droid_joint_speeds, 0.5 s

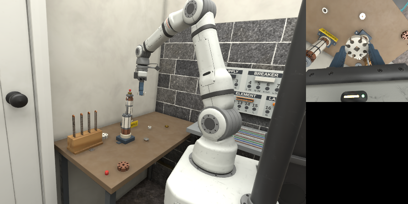R joints 26 17 101 0 63 -60, 507 -216 289, -1 0 -100, -57 82 0, 51. Torso joints 449. Base. Camera 42 585 450, 42 -88 -23, -89 -45 9

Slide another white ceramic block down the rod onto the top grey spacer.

[-0.29, 0.07, -0.16, 0.00, 0.09, 0.29, 0.63, 0.000, 0.000, 0.000, 0.000]
